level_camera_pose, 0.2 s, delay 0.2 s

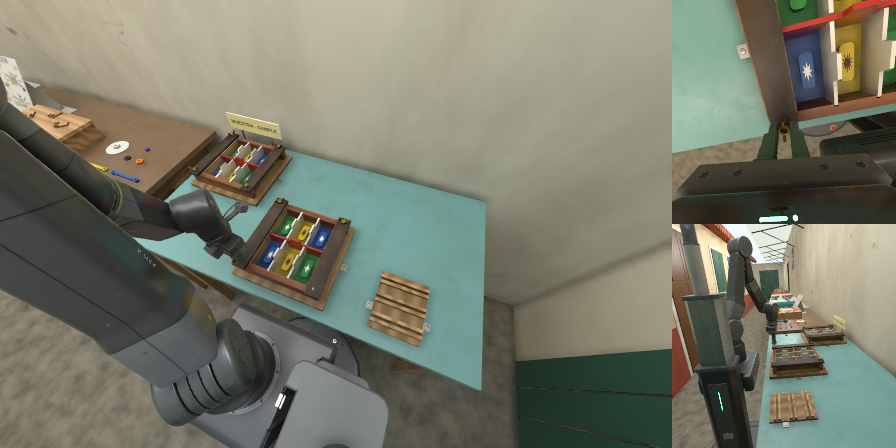R -292 606 291, 0 100 -1, 88 0 -48, 16. Base. Head -68 56. Camera 710, 0 83 56, 100 0 0
R427651323500600499588500452016 B500500500 E500500

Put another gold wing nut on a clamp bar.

R427654323500600499588500452000
